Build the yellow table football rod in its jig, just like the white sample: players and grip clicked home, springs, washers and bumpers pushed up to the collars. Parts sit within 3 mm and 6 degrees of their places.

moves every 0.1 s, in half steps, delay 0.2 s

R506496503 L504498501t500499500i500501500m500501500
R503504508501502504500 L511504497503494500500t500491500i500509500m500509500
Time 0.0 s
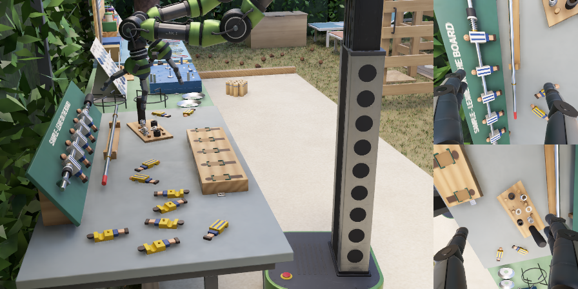C520 R444613750500600500400500506126t500425646i512574647m488574647e506530775 L417612698452588503588548495126t500575645i512426647m488426647e515554692

R497518520502508510500 L523512491506486500500t500488500i500512500m500512500
R489540540503516523500 L542526480510474498500t500489500i500511500m500511500
R484558562503524537500 L563540470516462496500t500489500i500511500m500511500
R487566582505528547500 L579550462520452494500t500489500i500511500m500511500
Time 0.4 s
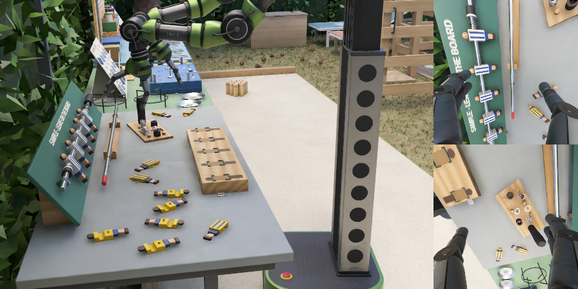C520 R444614750499600501400499507126t500425646i512574647m488574647e507531775 L418613697452588503588548498116t500567646i512434647m488434647e517555692

R504558599503528551500 L590554457523444494500t500489500i500511500m500511500
R520544609501526551500 L594554455523442494500t500489500i500511500m500511500
R540528623499524550500 L603556449524438493500t500489500i500511500m500511500
R555516635499522550500 L611560446527434493500t500489500i500511500m500511500
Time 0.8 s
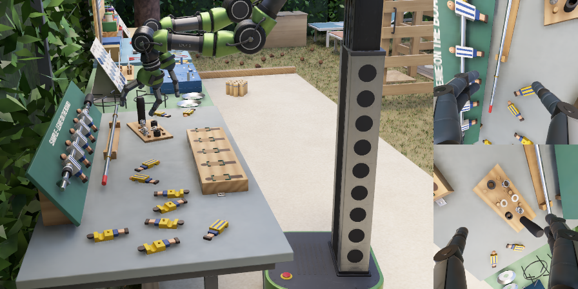C520 R441624764475597505406474522126t500425646i512574647m488574647e520550783 L430621691455589499586544527086t500552646i512449647m488449647e526562688

R571504645496520547500 L614562446527432493500t500489500i500511500m500511500
R579496648496520541500 L611558449527434493500t500489500i500512500m500512500
R584490649496520538500 L597550455523442494500t500494499i500505499m500505499
R585488648496520533500 L580540464518454496500t500499500i500501500m500501500
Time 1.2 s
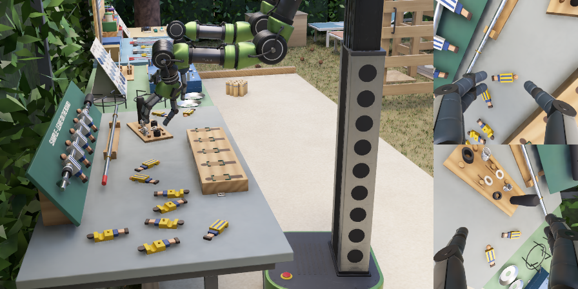C520 R447627782454588507417454532126t500425646i512574647m488574647e544569794 L445630683458591497574536557063t500540646i512461647m488461647e542571684

R585488642496520530500 L558530472514466497500t500494499i500504499m500504499
R579488633497518525500 L541520481510476498500t500482496i500514498m500514498
R571490614499516521500 L524512490t500499500i500501500m500501500
R558492593499514516500 L514506494503492500500t500504501i500498501m500498501
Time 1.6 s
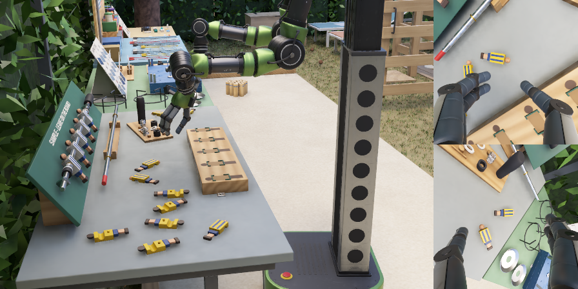C520 R461625808438577511433440543126t500425646i512574647m488574647e567577800 L460637676462592496554526580046t500532645i512468646m488468646e555575683

R543494567499512513500
R530494546
R519496527500504506500
hold
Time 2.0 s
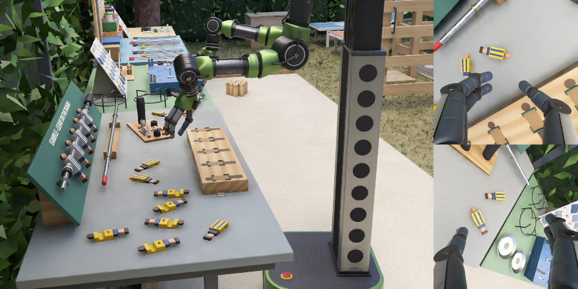C520 R469624822432572515441435547126t500425646i512574647m488574647e580578800 L462639675462593496550524583044t500531645i512470647m488470647e558576683

hold
hold
hold
hold
hold
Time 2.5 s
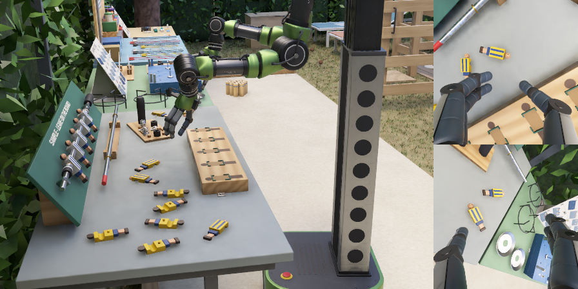C520 R471624825431571516443434548126t500425646i512574647m488574647e582578800 L462639675462593496550524583045t500532646i512469647m488469647e558576683

R504498501 L503498500
hold
hold
L503498500
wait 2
L503498500 B501501500
B504507499
B509517498
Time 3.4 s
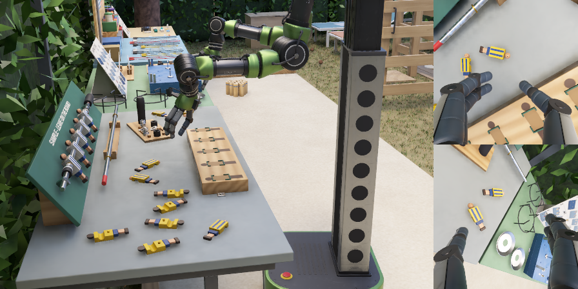C520 R471623825431571516443434548126t500425646i512574647m488574647e582578799 L462639675462593496550524583045t500532646i512469647m488469647e558576683

B516528497
B522537495
B526545494
B529551494
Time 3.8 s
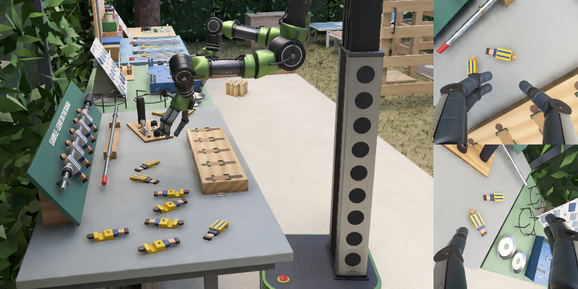C520 R467623819431570516444434549126t500425646i512574647m488574647e578578794 L457638669462592496551525583045t500532646i512469647m488469647e554576677

B532556494
B534557493
B533557493
B531554493
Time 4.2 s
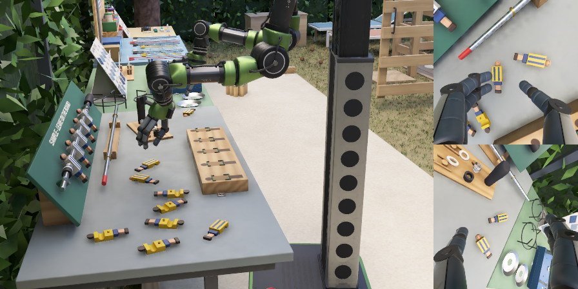C520 R454624799431571517444434550126t500425646i512574647m488574647e566578774 L441639650462593497552524582045t500532646i512469647m488469647e539576658

B529550493
B526544494
B521536496
B515527497
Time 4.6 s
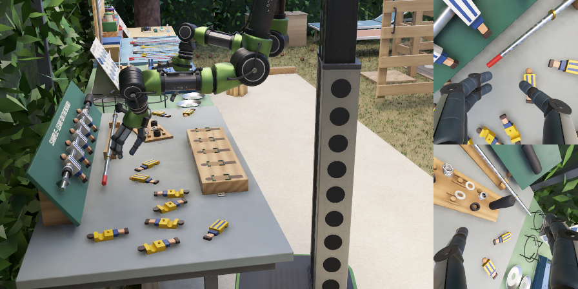C520 R441623780432571519445434551126t500425646i512574647m488574647e552578752 L424639631462593498554524581046t500532646i512469647m488469647e523576637

B509516498
hold
hold
hold
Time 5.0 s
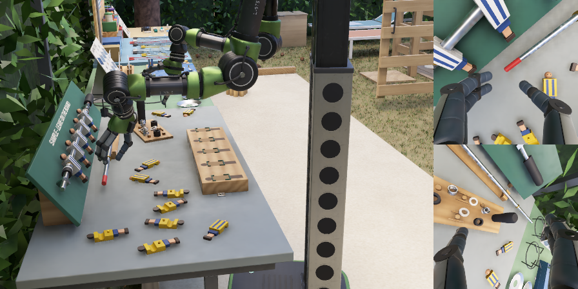C520 R434623772432571520446434551126t500425646i512574647m488574647e545578741 L417639623463593498555524580046t500532646i512469647m488469647e514576626

hold
hold
hold
hold
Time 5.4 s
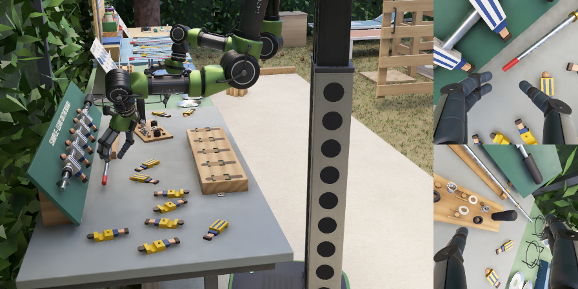C520 R436623773432571519446434552126t500425646i512574647m488574647e545578741 L418638624462593498555524580046t500532646i512469647m488469647e514576626

hold
hold
hold
hold
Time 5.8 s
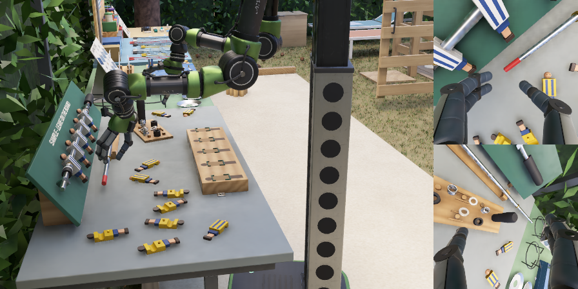C520 R435623772432571519446434551126t500425646i512574647m488574647e544578741 L417639623462593498555524580046t500532646i512469647m488469647e514576626

hold
hold
L515502487501490499500
L534504474504476496500
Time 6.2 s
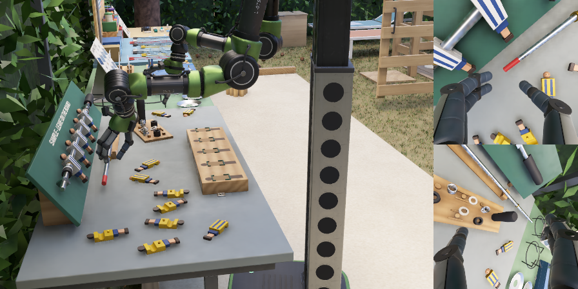C520 R435623773432571519446434552126t500425646i512574647m488574647e544578741 L418638624462593498555524580046t500532646i512469647m488469647e514576626

L566508450511454491500
L591512430515434487500
L614518412520418483500
L625520404520408480500
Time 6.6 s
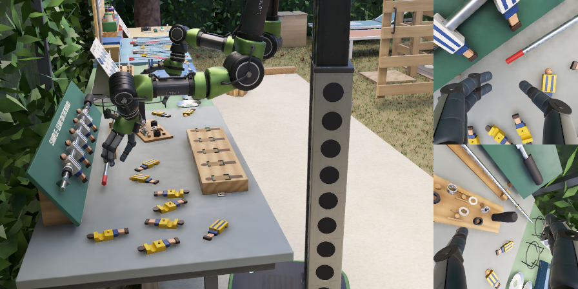C520 R435624773432571519446434551126t500425646i512574647m488574647e544578741 L423639619465594496543520588046t500532646i512469647m488469647e518577626

L630522398521402476500
L632522400521402470500
L626526402522404469500
L616532412522412469500
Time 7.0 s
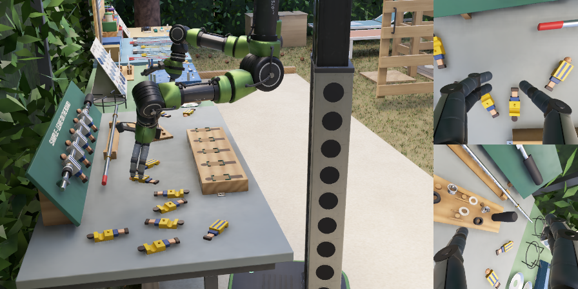C520 R435623773432571519446434551126t500425646i512574647m488574647e544578741 L443643603479598493497507600046t500532646i512469647m488469647e530578628

L590544434515432476500
L559552457510456482500
L531550480504478490500
L513538490
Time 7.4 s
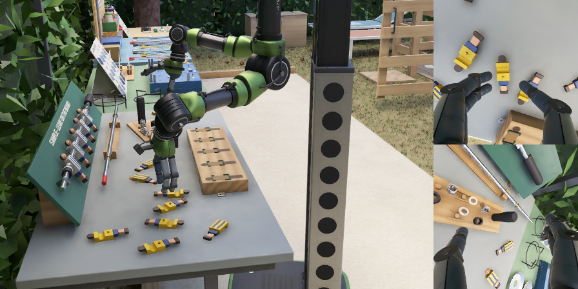C520 R435623773432571519446434551126t500425646i512574647m488574647e544578741 L460648590497600499454499589046t500532646i512469647m488469647e535578630

L506524497
hold
hold
hold
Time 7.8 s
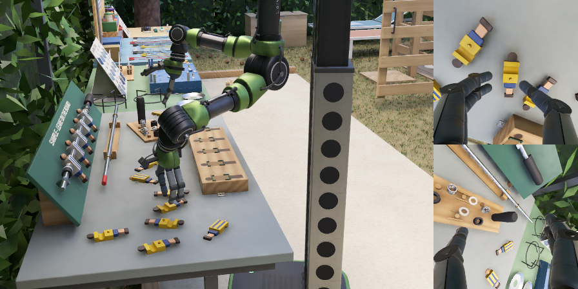C520 R435623773432571519446434551126t500425646i512574647m488574647e544578741 L463654589500600501448500585046t500532646i512469647m488469647e534578630

hold
L502502513500496500500
L502504521500492500500
L503512523
L503522514
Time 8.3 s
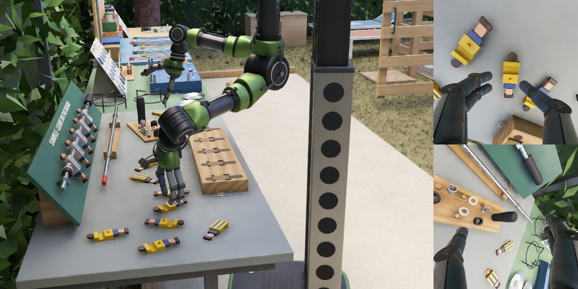C520 R435623773432571519446434551126t500425646i512574647m488574647e544578741 L463655589500600500447500585046t500532646i512469647m488469647e534578630

L501532507499498501500
L501536501
L500534500
L501528499
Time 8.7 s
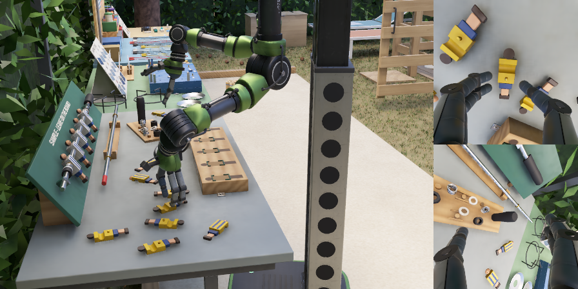C520 R435623773432571519446434551126t500425646i512574647m488574647e544578741 L463658592500600500445500584046t500532646i512469647m488469647e536578631

hold
L501510501
L501504501
hold
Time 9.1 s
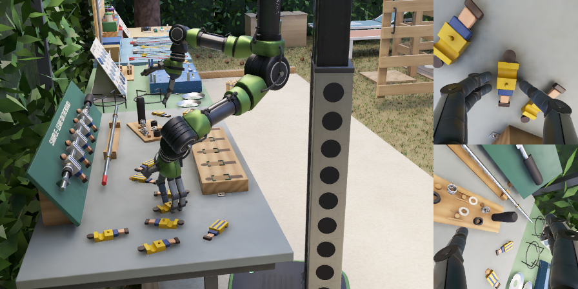C520 R435623773432571519446434551126t500425646i512574647m488574647e544578741 L463663591500600500445500583046t500532646i512469647m488469647e535578630

hold
Lt500496500i500505500m500505500
Lt500488500i500512500m500512500
Lt500488500i500512500m500512500
Lt500497499i500503499m500503499
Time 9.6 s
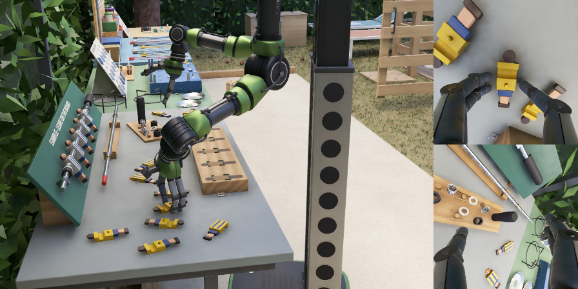C520 R435623773432571519446434551126t500425646i512574647m488574647e544578741 L463663592500600499445500583045t500531646i512470647m488469647e534578630

Lt500495498i500504498m500504498
Lt500492497i500506498m500506498
L503496500
L503482500
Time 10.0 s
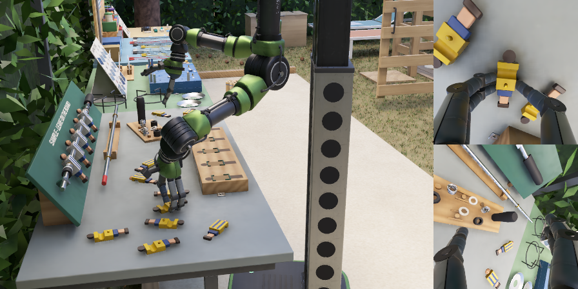C520 R435624773432571519446434551126t500425646i512574647m488574647e544578741 L463663592500600500445500583030t500524645i512477646m488477646e534578630

L503462503
L506438525500504497500i500506498
L511420555501508496500
L519416592503512491500
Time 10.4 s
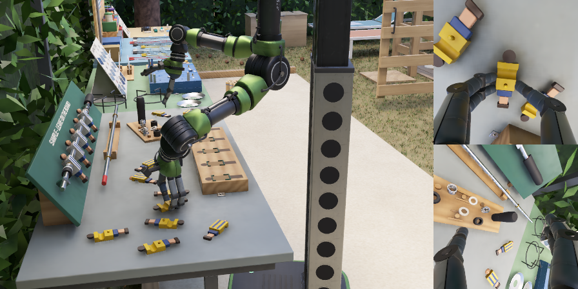C520 R435623773432571519446434551126t500425646i512574647m488574647e544578741 L463661592500600500445500583028t500523645i512478646m488478646e535578630

L528422617503516489500
L535434635503518489500
L543444642503520489500
L548456645504520490500
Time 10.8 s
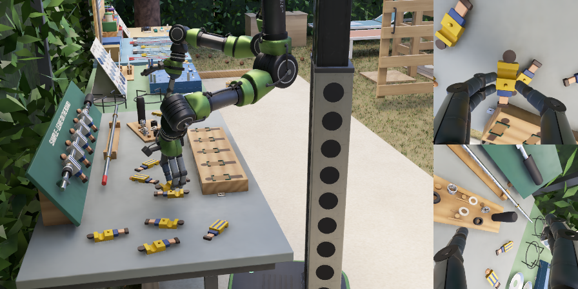C520 R435623773432571520446434551126t500425646i512574647m488574647e544578741 L465649603503600500449502586028t500523645i512478646m488478646e542578635

L554466648503520491500
L560476648504520493500
L565482648504522496500
L568488645506522497500
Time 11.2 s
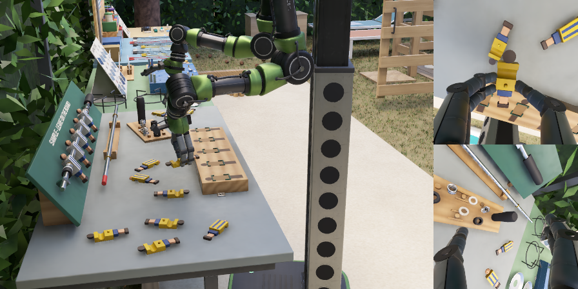C520 R435624773432571519446434551126t500425646i512574647m488574647e544578741 L472641626509600500459504591028t500523645i512478646m488478646e555576637

L569492646507522499500
L571496645507522499500
L572500643507522499500
L568510634507520499500
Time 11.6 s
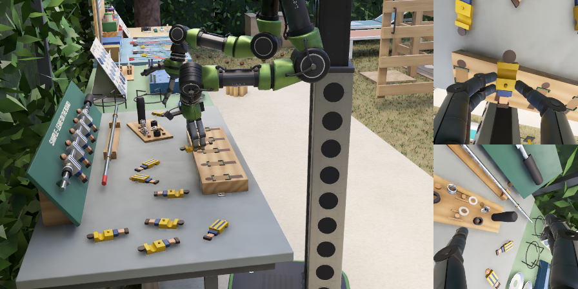C520 R435624773432571519446434551126t500425646i512574647m488574647e544578741 L481639649512599500470504595028t500523645i512478646m488478646e566573629

L562522620507518499500
L545538586506514500500
L525548552
L509546523
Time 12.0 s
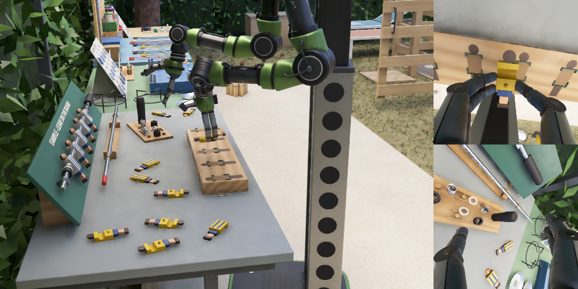C520 R435623773432571519446434551126t500425646i512574647m488574647e544578741 L492640670512599500482502598028t500523645i512478646m488478646e565572616

L501536507
L500522500
hold
hold
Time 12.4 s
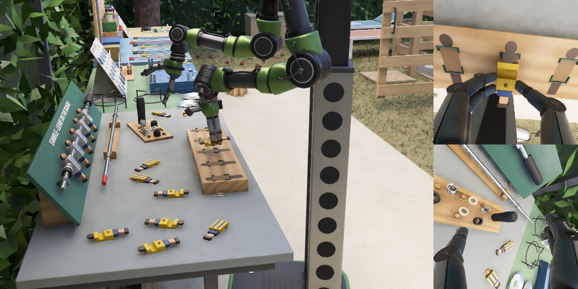C520 R435624773432571519446434551126t500425646i512574647m488574647e544578741 L495647677512599501485501599028t500523645i512478646m488478646e562573613

hold
hold
L499500504500498500500
L497502509499496501500
L497506509
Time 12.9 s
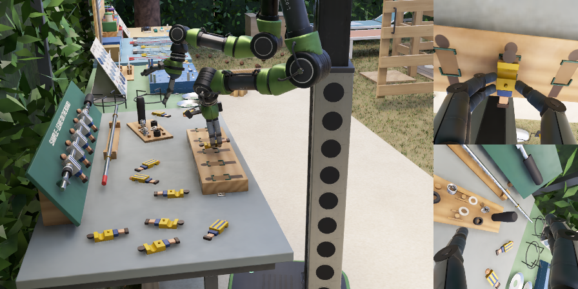C520 R435624773432571519446434551126t500425646i512574647m488574647e544578741 L494648677512599502485500599028t500523645i512478646m488478646e561573614

L499512504
L500514500
L500516497
L500514497
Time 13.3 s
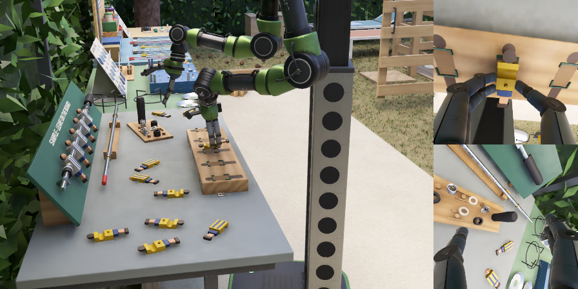C520 R435624773432571519446434551126t500425646i512574647m488574647e544578741 L494650678512599501483501599028t500523645i512478646m488478646e560573614

L500512497
L500510500499500504500
L500508500499500510500
L503508500497500517500
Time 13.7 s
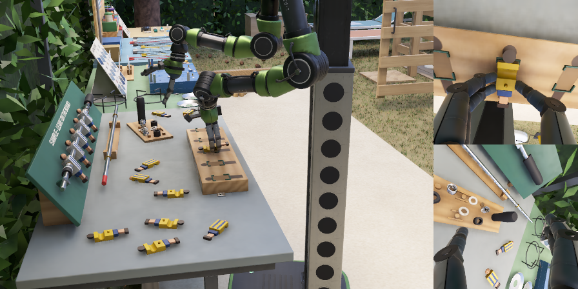C520 R435624773432571519446434551126t500425646i512574647m488574647e544578741 L493652677512599501483501599028t500523645i512478646m488478646e560574614

L504506499497500523500
L503506500
Lt500495499i500504499m500505499
L500504500500500506500t500498500i500501500m500501500
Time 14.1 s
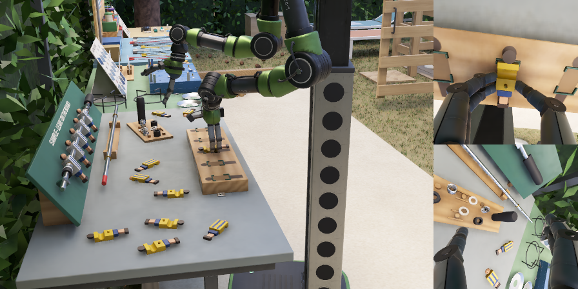C520 R435623773432571519446434551126t500425646i512574647m488574647e544578741 L494653678503600500483501599028t500523645i512478646m488478646e561573612

Lt500501500i500499500m500499500
Lt500502500i500498500m500497501
Lt500503500i500497500m500496501
Lt500504500i500496500m500496501
